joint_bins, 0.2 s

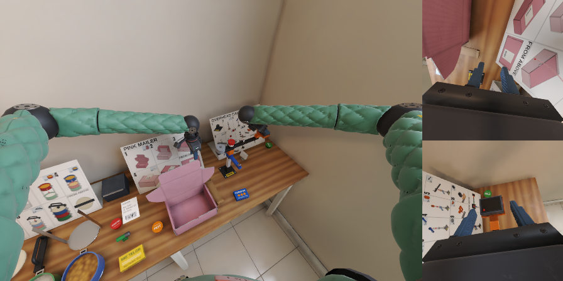R joints 82 46 -102 103 -137 100 124, 825 -356 289, 31 -63 -71, -90 -44 1, 74. L joints 83 33 -105 106 78 -73 10, 711 48 221, 1 -1 -100, 91 41 0, 37. Torso joints 861. Base. Camera 151 -9 863, 72 -5 -69, -7 -100 0

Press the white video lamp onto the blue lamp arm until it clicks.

131 141 131 142 140 112 104 172 128 145 127 141 123 130 126 87 128 128 128 128
